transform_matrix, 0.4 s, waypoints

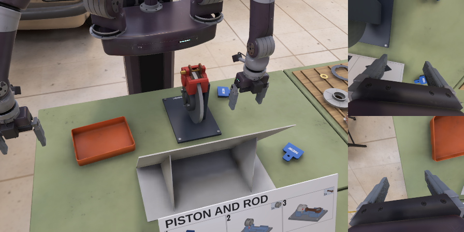R 397 -501 957, 0 0 -100, 0 100 0, 94. L 401 215 939, 0 0 -100, 0 100 0, 94. Base. Camera 1021 -254 1619, -66 22 -72, 30 95 2
right matrix: -1.000 0.000 -0.001 0.397 0.000 1.000 0.000 -0.501 0.001 0.000 -1.000 0.957; gripper: 0.094
left matrix: -1.000 0.000 -0.001 0.401 0.000 1.000 0.000 0.215 0.001 0.000 -1.000 0.939; gripper: 0.094
base: 0.000 0.000 0.000

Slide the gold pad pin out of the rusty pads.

right matrix: -0.997 0.079 -0.016 0.393 0.078 0.997 0.019 -0.480 0.017 0.017 -1.000 0.961; gripper: 0.054
left matrix: -0.998 0.070 -0.003 0.413 0.070 0.998 0.003 0.219 0.003 0.003 -1.000 0.935; gripper: 0.054
